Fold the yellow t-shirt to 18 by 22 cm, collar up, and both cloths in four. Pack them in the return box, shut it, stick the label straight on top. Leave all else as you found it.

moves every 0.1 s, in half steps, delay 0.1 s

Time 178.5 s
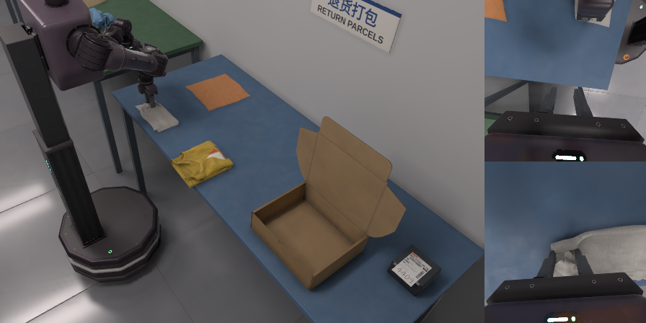C545 R392811661502600498562497422036e418714600 L368783704511599501422509438033e313749630

hold
R501504496
hold
hold
R501506496
hold
hold
R501504496
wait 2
R501504496500500500490
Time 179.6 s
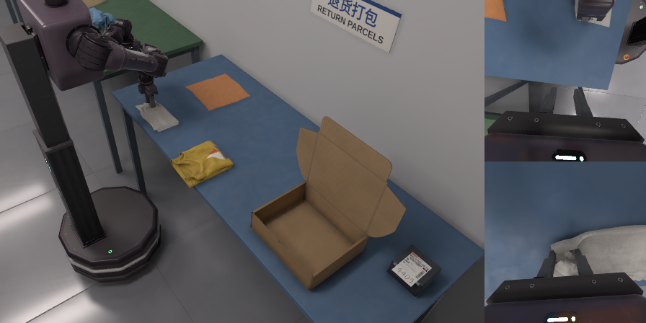C545 R392811661502600498562497422036e418714600 L368783704511599501422509438033e314749630

R503506492500500500490
R506504492498500499490
R507504490
R505506489
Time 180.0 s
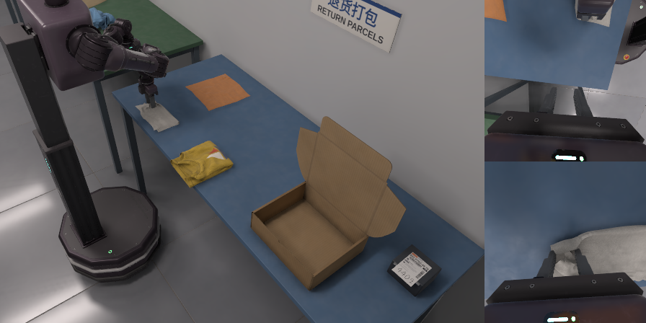C545 R393811661501600498562498422033e419714599 L368783704511599501422509438033e314749630

R505504489498500499490
R506504487498500499490
R507506490498500499490
R507506490498500499490
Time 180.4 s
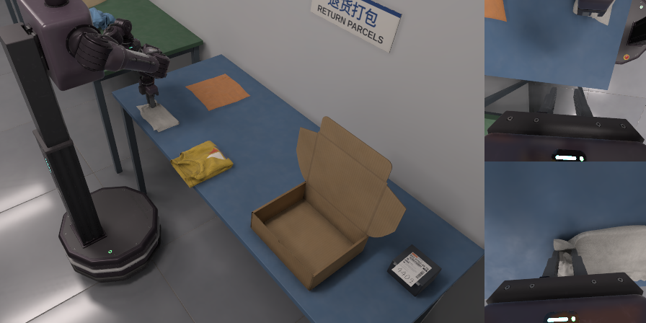C545 R394811660502600498562497422017e420714598 L368783704511599501422509438033e314749630

R505504489499500497491
R505504489499500497492
R503504492500500500495
hold
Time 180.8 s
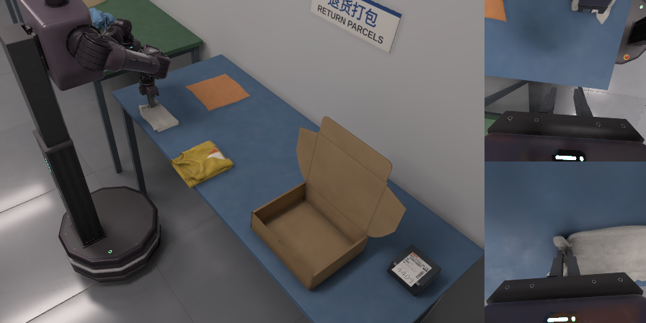C545 R394811659502600498562497422007e421715598 L368783704511599501422509438033e314749630

hold
hold
hold
hold
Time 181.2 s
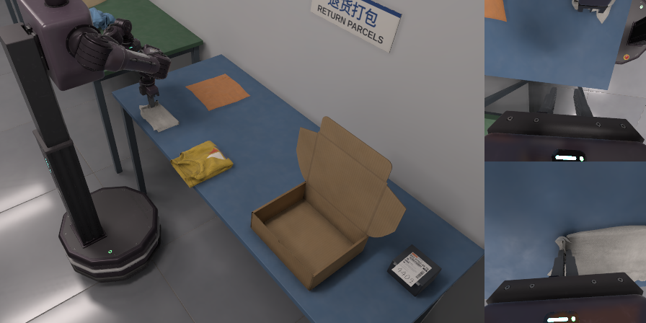C545 R394811659502600498562497422002e421715597 L368783704511599501422509438033e314749630

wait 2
R503500495502500501490
R503492495503500502500
R504484493506500506500
R504476491510500509500
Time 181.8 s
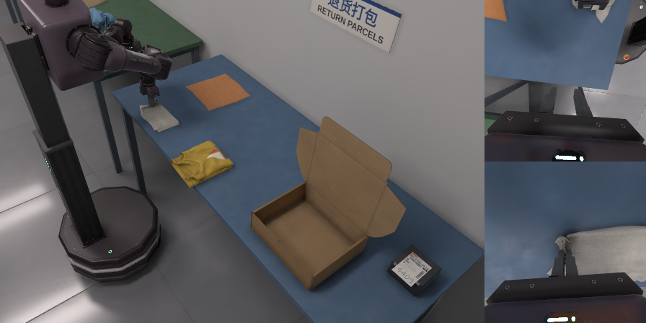C545 R395810659501600500562499422002e422715596 L368783704511599501422509438033e314749630

R506472487514500512500
R507470486515500513500
R510472485515500513500
R510476485514500512500
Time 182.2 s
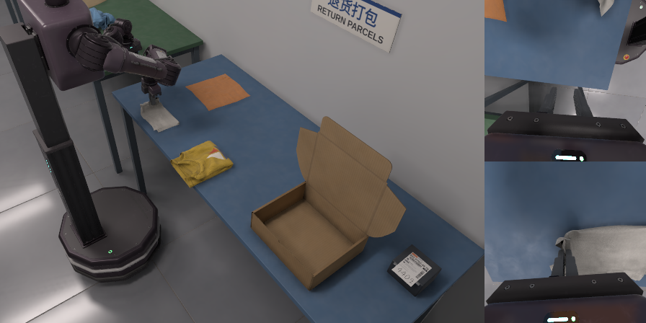C545 R396804656492599510562513422002e432715587 L368783704511599501422509438033e314749630

R508484488510500509500
R504490491507500504500
R501494496503500502500
hold
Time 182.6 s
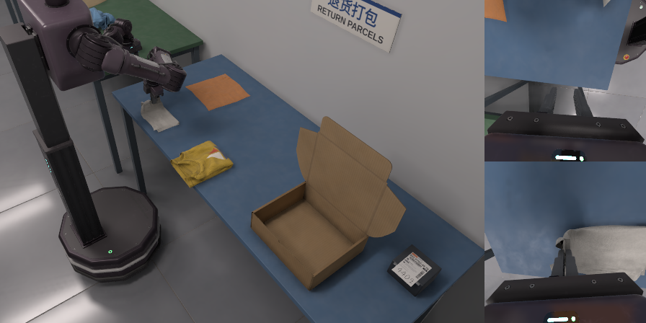C545 R398801654487598517561522423002e438715578 L368783704511599501422509438033e314749630

hold
hold
hold
R502494494503500502500
R504488491507500504500
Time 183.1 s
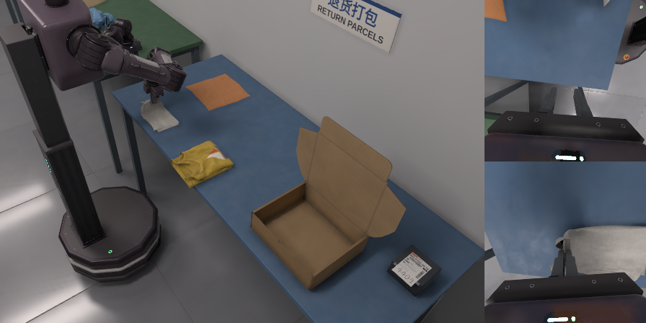C545 R398801654486598517561522424002e438715577 L368783704511599501422509438033e314749630

R507482486510500507500
R510478482512500508500
R513478477514500512500
R514480476515500513500
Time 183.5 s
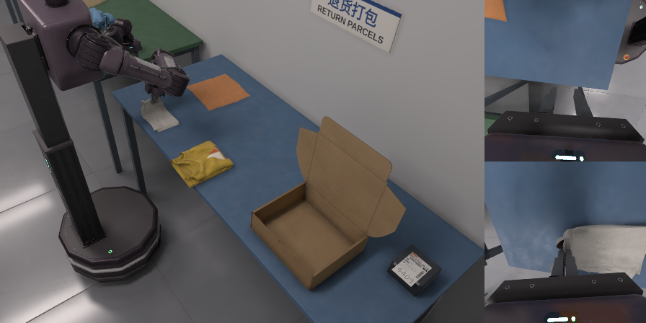C545 R400797651481595524559531426002e442714569 L368783704511599501422509438033e314749630

R516486472517500511500e520492434
R516492472515500513500
R521496473515500513500
R522498471515500513500
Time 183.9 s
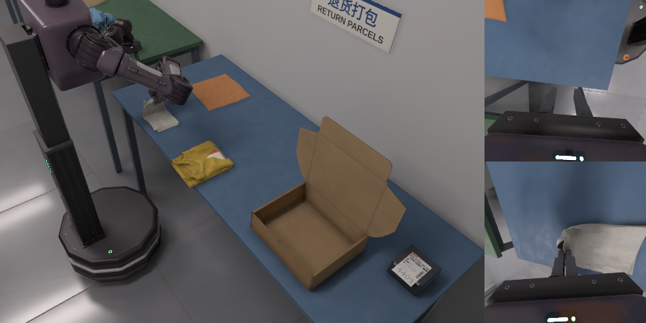C545 R404794646472589535555545430002e446713554 L368783704511599501422509438033e314749630

R520498470515500513500
R519498472517500511500
R518502473515500510500
R518506473512500511500
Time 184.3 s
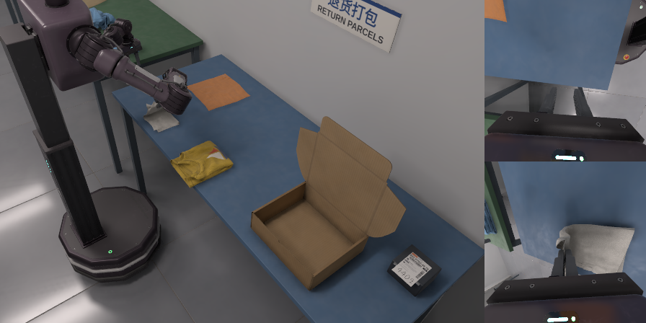C545 R409794639464582546551558436002e447712540 L368783704511599501422509438033e314749630

R520514475512500511500
R518518476514500512500
R518520476515500510500
R516520477513500509500
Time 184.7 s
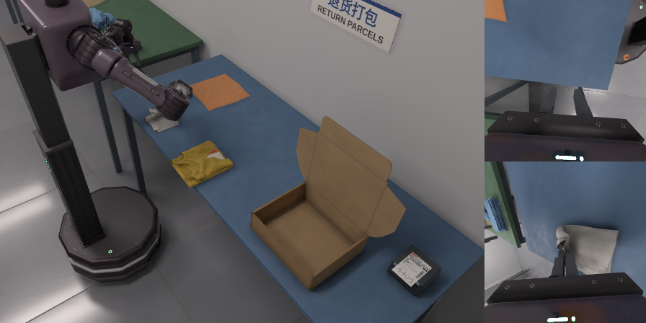C545 R413797634457573553545568443002e445712531 L368783704511599501422509438033e314749630

R513522477510500509500
R515522478510500509500
R512522482510500507500
R510518485507500504500
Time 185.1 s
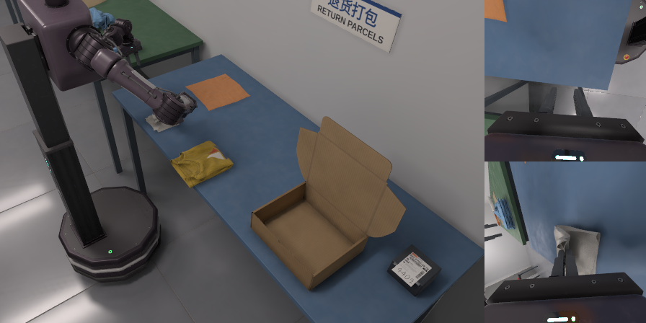C545 R417803629453565559540576449002e443713527 L368783704511599501422509438033e314749630

R505514489505502503500e501500503
R503510492505500503500e502500504
Re499502504
R498500499500500500500
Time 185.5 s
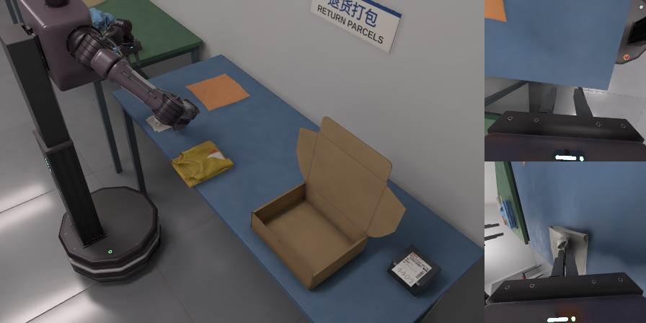C545 R419806627451561562538579452002e443713526 L368783704511599501422509438033e314749630

hold
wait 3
R497498501
R496500502
hold
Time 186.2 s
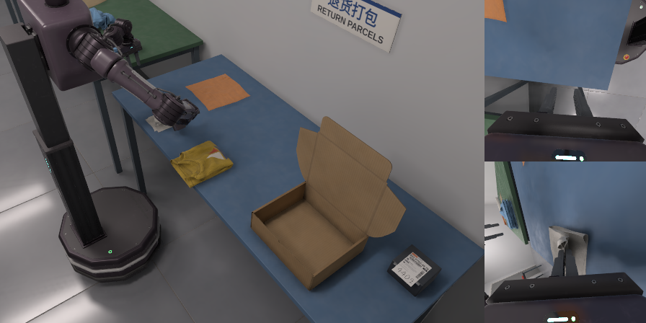C545 R419806627451562562538579452002e442713526 L368783704510599501422509438033e314749630

hold
hold
R498498499500500500520
hold
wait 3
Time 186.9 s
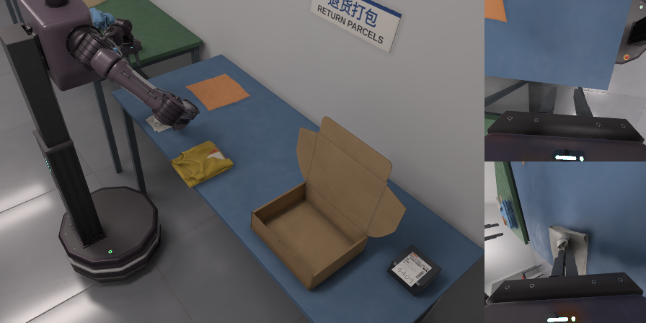C545 R418806628451562562538579452003e442714526 L368783704511599501422509438033e314749630

hold
hold
hold
hold
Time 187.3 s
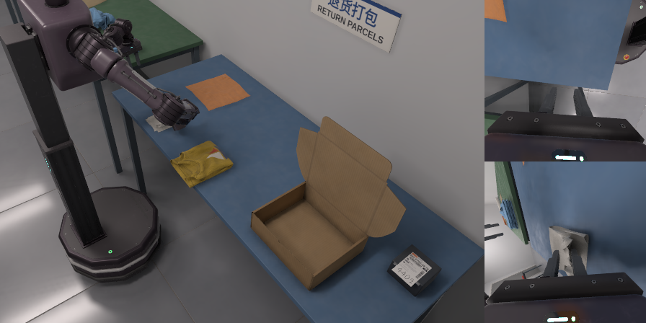C545 R419806628451561562538579452022e442714526 L368783704511599501422509438033e314749630

hold
R499498497
R507492490
R516486480
R518480473498500499500
R517474475495500497500
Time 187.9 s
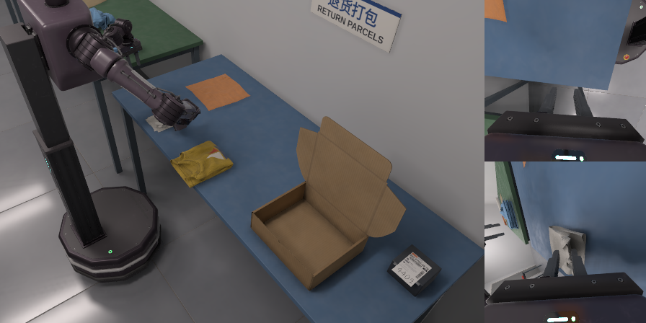C545 R421804625451562562538579452022e443712524 L368783704511599501422509438033e314749630

R512470486488500489500
R504468498480500484500
R501466503475500480500
R501468506475500480500
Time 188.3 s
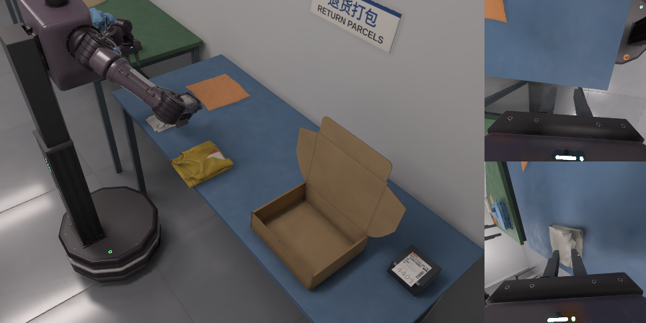C545 R424798622456570556544571445022e444707521 L368782703510599501422509438033e314749630

R500472507475500480500
R499476509475500480500
R498480511475500480500
R495482514475498480500
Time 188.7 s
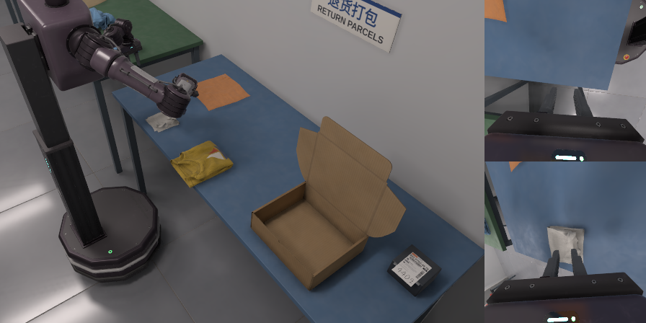C545 R424792623468586541553552432022e448704526 L368783704510599501422509438033e314749630

R492484519476498482500e517496574
R490486522476500482500e513496584
R487490523476500482500e507500587
R487492523480500484500e502500583
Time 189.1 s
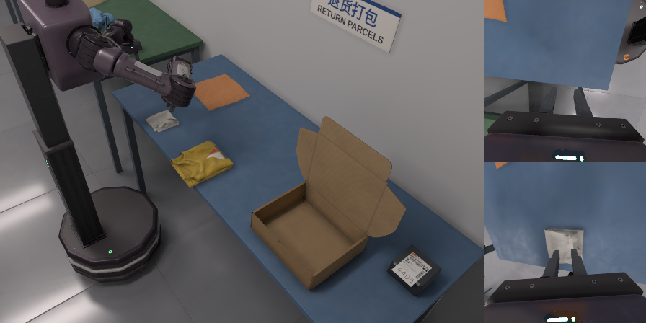C545 R423789627481595523559530425022e451703541 L368783704510599501422509438033e314749630

R489494517485500487500
R492494512491500492500
R497498505496500495500
hold
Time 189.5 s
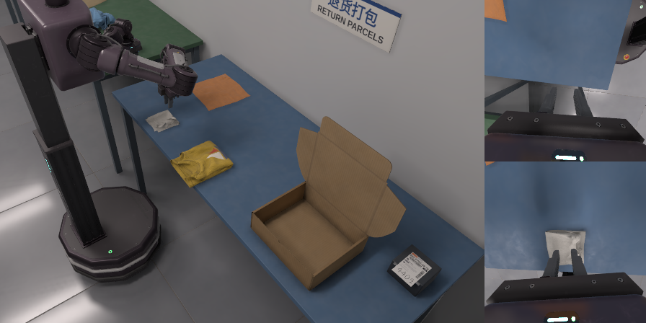C545 R421787632491599512561515422022e451703556 L368783704511599501422509438033e313749630

hold
R498498499
R498498499500500500540
R495504497497498498540
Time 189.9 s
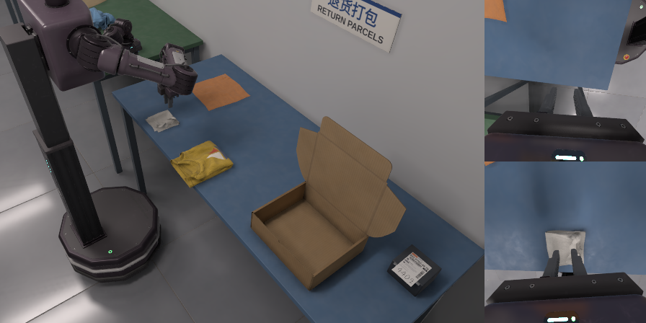C545 R421787632492599511561514422022e451703557 L368783704511599501422509438033e314749630

R491512492493496496540
R487520487490494493540
R484528484487490491540
R481534482483488486540e486502553
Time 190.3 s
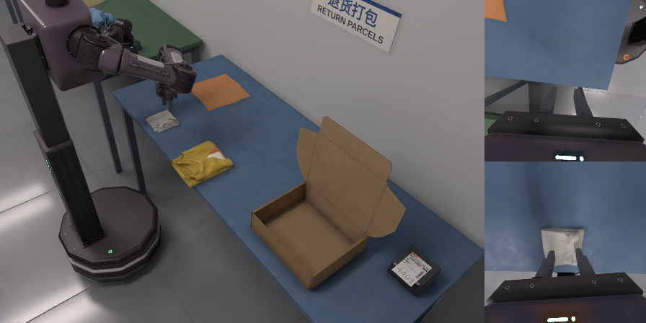C545 R419791630495600505565507424047e450704560 L368783704511599501422509438033e314749630

R480538479481486485500e484492566
R482534480483486486500e482488565
R483528482485490487500e481488560
R486522485487492491500e482492548
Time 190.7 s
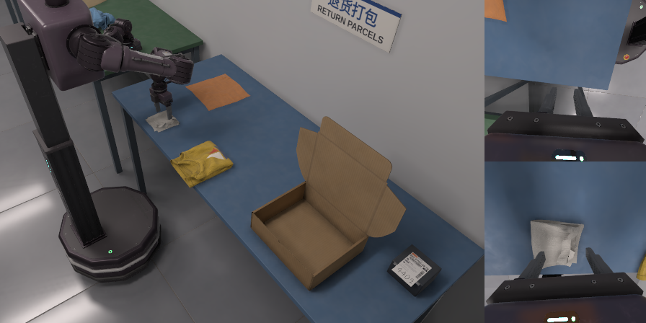C545 R415799626506599491572490431080e447703573 L368783704511599501422509438033e313749630

R491516489492494494500e485496533
hold
hold
R499498497500500500500
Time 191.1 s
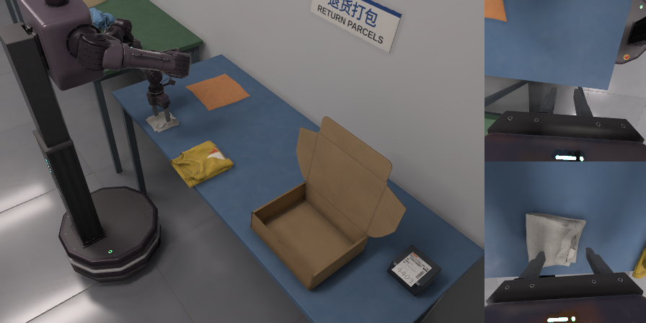C545 R413802625510599486574483435080e444702580 L368783704511599501422509438033e314749630

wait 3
R499500497
hold
hold
R499500497
hold
hold
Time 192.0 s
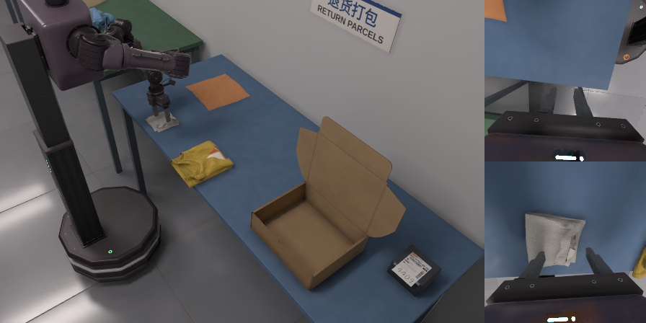C545 R414802624510599486574483435080e444702580 L368783704511599501422509438033e314749630

R499504497
R501508498
R504514498
R508516496501500498500
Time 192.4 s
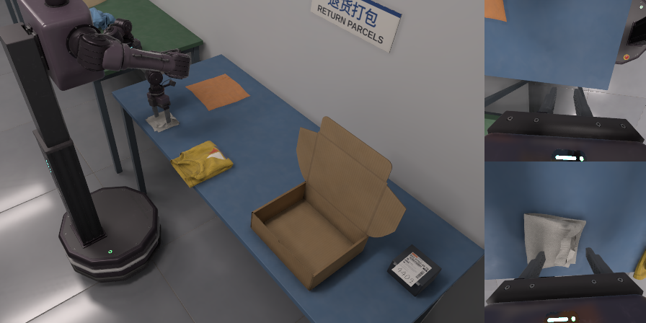C545 R414804624510599486574483435080e443702580 L368783704511599501422509438033e314749630

R510514492
R511510488
R511506483
R513502480
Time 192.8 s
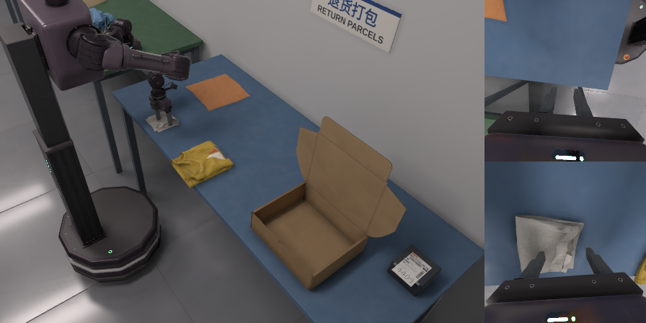C545 R416807623511598486574483435080e444704578 L368783704511599501422509438033e314749630

R515500478
R515498478
R515494478
R515490481
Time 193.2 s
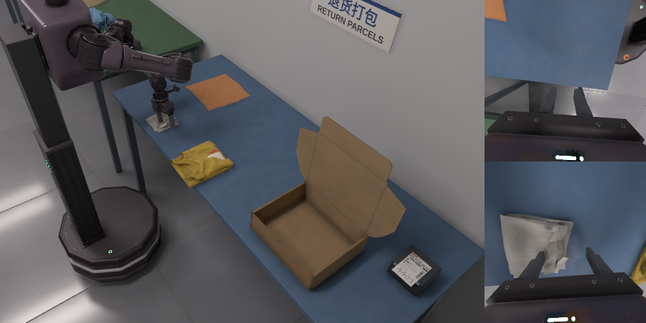C545 R420807618511599487574483435080e446703574 L368783704511599501422509438033e314749630

R515488481
R512488482
R513490480e511486488
R512492479
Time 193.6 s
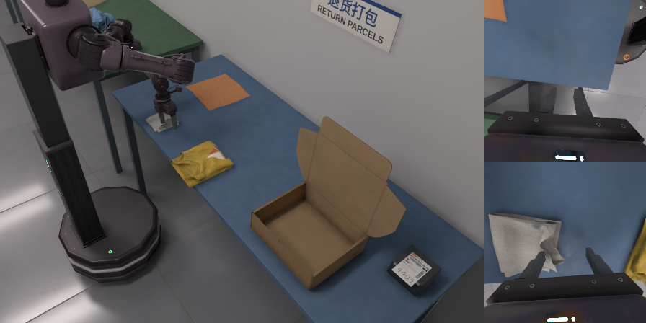C545 R423805614511599487574483435080e449701569 L368783704511599501422509438033e314749630

R513496480
R513500480
R515504478
R513506480
